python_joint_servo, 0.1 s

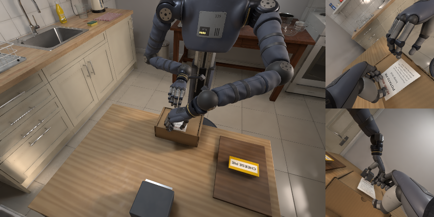R joints -12 26 -51 127 -67 -62 73, 403 -93 115, 68 -3 -73, 73 -3 68, 38, tips 15 20 124, 21 73 125, 4 73 125, -13 73 121, -27 75 109. L joints 66 13 -82 71 93 -56 -46, 523 -77 95, 0 -1 -100, 9 100 -1, 25, tips 17 -28 124, 21 -67 125, 4 -68 125, -12 -70 122, -27 -72 109. Torso joints 793. Camera 1024 -12 680, -70 -18 -69, -24 97 -1
right.servo_j([-0.203, 0.448, -0.888, 2.218, -1.162, -1.074, 1.272])
right.gripper.move(0.038)
right.move_thumb(0.015, 0.020, 0.124)
right.move_index(0.021, 0.073, 0.125)
right.move_middle(0.004, 0.073, 0.125)
right.move_ring(-0.013, 0.073, 0.121)
right.move_little(-0.027, 0.075, 0.109)
left.servo_j([1.156, 0.223, -1.435, 1.247, 1.627, -0.981, -0.800])
left.gripper.move(0.025)
left.move_thumb(0.017, -0.028, 0.124)
left.move_index(0.021, -0.067, 0.125)
left.move_middle(0.004, -0.068, 0.125)
left.move_ring(-0.012, -0.070, 0.122)
left.move_little(-0.027, -0.072, 0.109)
torso.move(0.793)

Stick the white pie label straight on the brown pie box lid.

right.servo_j([-0.147, 0.570, -0.785, 2.369, -0.737, -1.143, 1.066])
right.gripper.move(0.047)
right.move_thumb(0.015, 0.013, 0.124)
right.move_index(0.021, 0.081, 0.125)
right.move_middle(0.004, 0.081, 0.125)
right.move_ring(-0.013, 0.081, 0.121)
right.move_little(-0.027, 0.082, 0.109)
left.servo_j([1.151, 0.219, -1.438, 1.234, 1.625, -0.981, -0.809])
left.gripper.move(0.028)
left.move_thumb(0.015, -0.026, 0.124)
left.move_index(0.021, -0.068, 0.125)
left.move_middle(0.004, -0.069, 0.125)
left.move_little(-0.027, -0.073, 0.109)
